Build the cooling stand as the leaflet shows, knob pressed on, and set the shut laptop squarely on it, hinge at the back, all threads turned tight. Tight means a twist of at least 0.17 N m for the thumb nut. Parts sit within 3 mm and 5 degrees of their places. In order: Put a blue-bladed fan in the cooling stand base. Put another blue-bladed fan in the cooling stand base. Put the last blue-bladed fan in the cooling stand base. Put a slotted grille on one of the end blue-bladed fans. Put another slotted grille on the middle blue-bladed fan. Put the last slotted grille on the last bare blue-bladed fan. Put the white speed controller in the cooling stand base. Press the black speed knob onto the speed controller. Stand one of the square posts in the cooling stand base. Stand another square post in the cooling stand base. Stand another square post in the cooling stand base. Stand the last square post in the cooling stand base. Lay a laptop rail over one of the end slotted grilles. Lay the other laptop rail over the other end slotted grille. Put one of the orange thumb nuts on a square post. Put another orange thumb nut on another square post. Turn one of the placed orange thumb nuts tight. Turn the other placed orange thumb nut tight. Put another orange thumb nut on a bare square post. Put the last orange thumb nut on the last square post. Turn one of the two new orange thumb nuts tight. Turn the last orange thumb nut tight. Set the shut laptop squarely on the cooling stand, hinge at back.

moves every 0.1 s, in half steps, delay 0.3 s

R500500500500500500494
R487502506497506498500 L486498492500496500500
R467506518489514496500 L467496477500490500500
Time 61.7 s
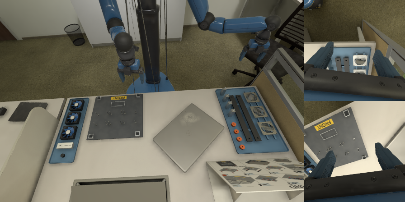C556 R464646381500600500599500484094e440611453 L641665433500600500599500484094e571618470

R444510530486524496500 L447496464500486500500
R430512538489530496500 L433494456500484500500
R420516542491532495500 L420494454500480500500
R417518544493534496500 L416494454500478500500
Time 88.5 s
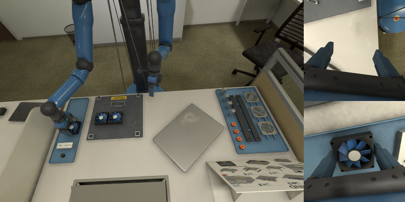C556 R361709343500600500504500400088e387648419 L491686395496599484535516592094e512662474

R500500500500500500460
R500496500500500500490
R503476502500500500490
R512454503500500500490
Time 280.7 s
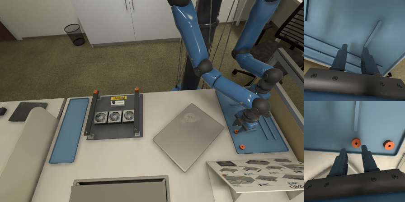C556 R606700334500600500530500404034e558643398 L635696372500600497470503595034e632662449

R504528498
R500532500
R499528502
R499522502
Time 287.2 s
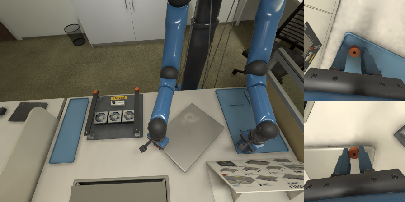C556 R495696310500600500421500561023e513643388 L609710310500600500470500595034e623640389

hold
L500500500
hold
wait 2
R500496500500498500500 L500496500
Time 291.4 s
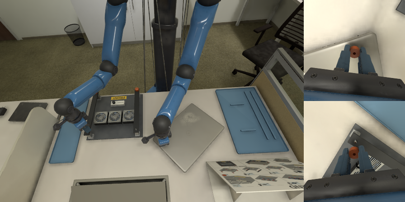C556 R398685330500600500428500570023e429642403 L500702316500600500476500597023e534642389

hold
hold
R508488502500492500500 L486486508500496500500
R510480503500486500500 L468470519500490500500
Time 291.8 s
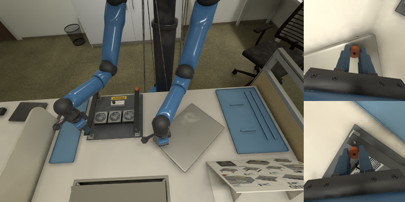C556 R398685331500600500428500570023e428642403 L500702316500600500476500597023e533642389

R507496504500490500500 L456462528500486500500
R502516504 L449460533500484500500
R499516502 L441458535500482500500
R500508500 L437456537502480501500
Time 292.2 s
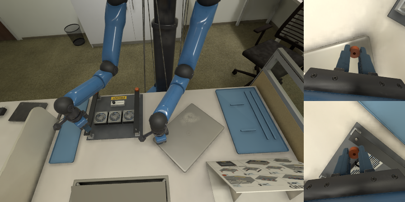C556 R399683331500600500424500565023e429642403 L495698319500600499471500596023e532642390

R500504500 L436456539502478501500
L439460538500480500500
L443468534500482500500
L452480528502484501500
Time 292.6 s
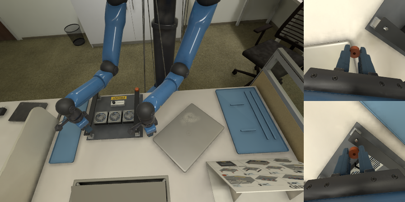C556 R399686331500600500424500565023e429643404 L482688326500600500457500590023e527642392

L472500516
L492518507500498500500
L500518500
L503510499
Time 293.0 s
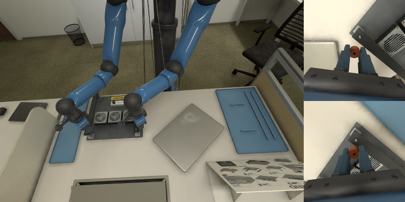C556 R399686331500600500424500565023e429643404 L470683333500600500446500584023e520640394

hold
hold
hold
hold
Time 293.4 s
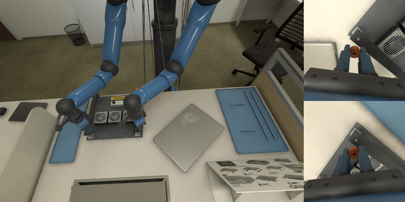C556 R399686331500600500424500565023e429643404 L470686334500600500446500584023e520640395

hold
R499498502
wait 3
R483504490 L478504494
R470510485 L459508488
R476510489 L469508489
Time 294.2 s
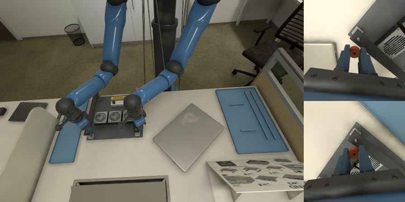C556 R399686331500600500424500565023e429643404 L470686334500600500446500584023e520641395

R491510495 L490508497
R500510500 L500510500
R503510502 L502510501
R502510501 L502512501
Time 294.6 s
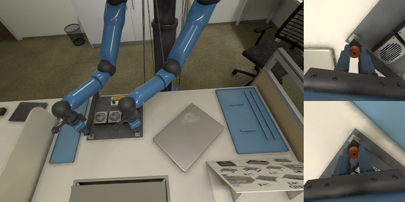C556 R395688329500600500424500565023e427640401 L464688332500600500446500584023e516636392

R500510500 L502512501
R498508499 L500508500
hold
hold
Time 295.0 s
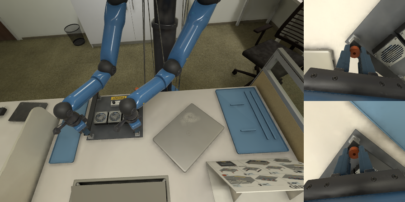C556 R395690329500600500424500565023e427640402 L465690332500600500446500584023e516637392

R500502500500546500500 L500502500500546500500
R500502500500592500500 L500502500500592500500
R500502500500606500500 L500502500500606500500
R500502500500608500500 L500502500500608500500
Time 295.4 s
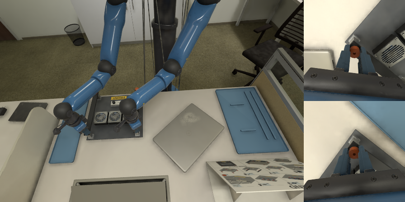C556 R395690329500600500427500568023e427640402 L465691332500600500450500587023e516637392

R499502502500608500500 L500502500500608500500
R499502502500608500500 L499502502500608500500
R499502502500608500500 L499502502500608500500
R499502502501606498500 L500502500500608500500
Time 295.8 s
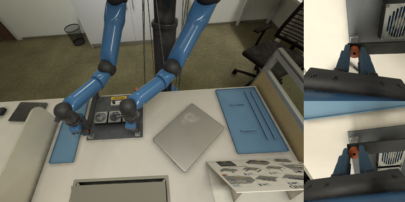C556 R395691329500600499500501600023e427640402 L465691332500600500528500596023e517637392

R499502502501606498500 L500502500500608500500
R499502502502608501500 L499502502501608498500
R501502503502608501500 L499502502501608498500
R501502503501608498500 L500502500500608500500
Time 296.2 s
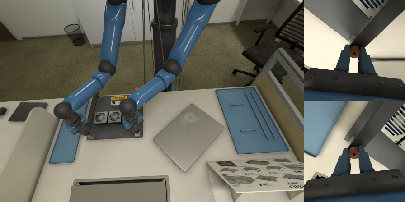C556 R395691329500600499573501568023e427641402 L465691332500600500590500544023e517637392

R499502502501608498500 L500502500502608501500
R501502503503608499500 L499502502500608500500
R501502503503608499500 L499502502500608500500
R501502503500608500500 L499502502500608500500
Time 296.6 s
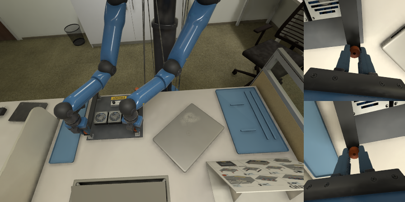C556 R395691329500600499600500492023e427641402 L465691332500600500593500464023e516637392

R501502503500608500500 L500502500500608500500
R500502500501608498500 L500502500500608500500
R500502500503608499500 L500502500500608500500
R502502501503606499500 L500502500500608500500
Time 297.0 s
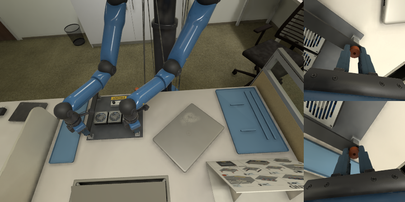C556 R395691329499600499561500421023e427641402 L465691332500600500536500407023e516637392

R501502503500606500500 L500502500500608500500
R501502503500608500500 L500500500500608500500
R502502501501608498500 L500500500500608500500
R502502501503608499500 L500502500500608500500
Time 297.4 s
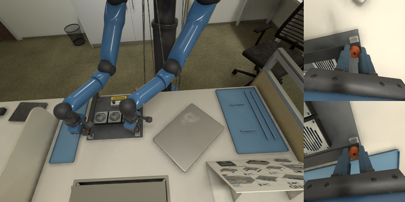C556 R395691329500600500483500401023e427640401 L465691332500600500455500411023e516637392

R502502501503608499500 L500500500500606500500
R502502501501608498500 L500500500500606500500
R502502501500606500500 L500500500500608500500
R500502500500600500500 L500500500500600500500
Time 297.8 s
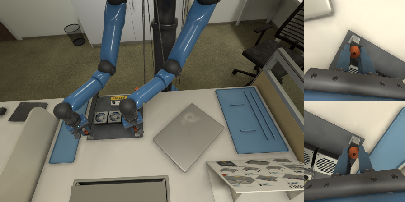C556 R395691329500600500416500446023e427640402 L465691332500600500404500473023e516637392

R500502500500562500500 L500500500500562500500
R500502500500520500500
hold
L500500500500500500500
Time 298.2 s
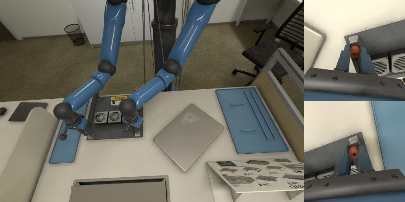C556 R395691329500600500402500519023e427640402 L465691332500600500411500546023e516637392

R500502500500500500510 L500500500500500500510
R500502500500500500508 L500500500500500500508
hold
hold
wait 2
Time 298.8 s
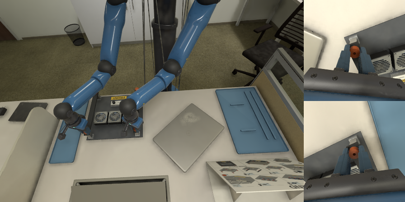C556 R395691329500600500403500523028e427640402 L465691332500600500413500549024e517637392

R500498500500492500500 L499500502500494500500
R500498500500456500500 L500500500500456500500
R500498500500418500500 L500498500500416500500
R500498500500400500500 L500498500500400500500
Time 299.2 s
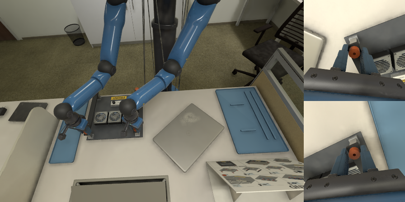C556 R395691329500600500402500522031e427640402 L465691332500600500413500548031e517637392

R500498500500398500500 L500500500500398500500
R502498501500398500500 L500500500500396500500
R502500501500398500500 L500498500500396500500
R500500500500398500500 L502498501500396500500
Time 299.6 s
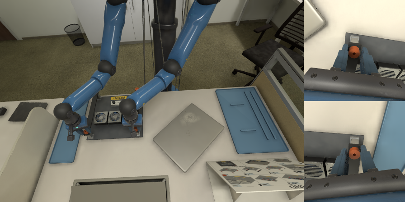C556 R395691329500600500408500461031e427640402 L464691332500600500401500489031e516637392

R500500500501398498500 L502500501500396500500
R500498500501398498500 L500500500500398500500
R500498500500398500500 L500500500500398500500
R500498500500398500500 L499498502500396500500
